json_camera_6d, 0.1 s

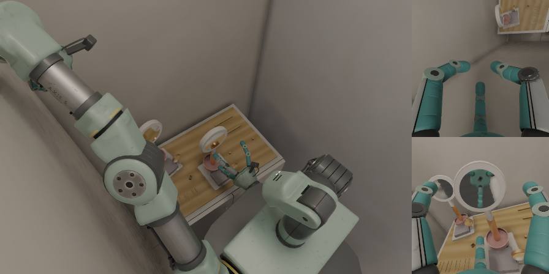R 81 75 1137, -59 -69 42, 54 5 84, 142, tips 0 -80 146, 69 40 147, -69 39 147. L -314 -129 660, -12 9 99, 84 54 5, 40, tips 0 28 147, 24 -14 146, -24 -14 147. Base. Camera 1265, -2 -52 -86
{"right": {"position": [0.081, 0.075, 1.137], "rotation": [0.599, -0.723, -0.344, 0.541, 0.050, 0.839], "gripper": 0.142, "thumb": [0.000, -0.080, 0.146], "index": [0.069, 0.040, 0.147], "middle": [-0.069, 0.039, 0.147]}, "left": {"position": [-0.314, -0.129, 0.660], "rotation": [0.525, -0.839, 0.142, 0.843, 0.536, 0.054], "gripper": 0.040, "thumb": [0.000, 0.028, 0.147], "index": [0.024, -0.014, 0.146], "middle": [-0.024, -0.014, 0.147]}, "base": [0.000, 0.000, 0.000]}

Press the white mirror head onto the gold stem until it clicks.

{"done": true}
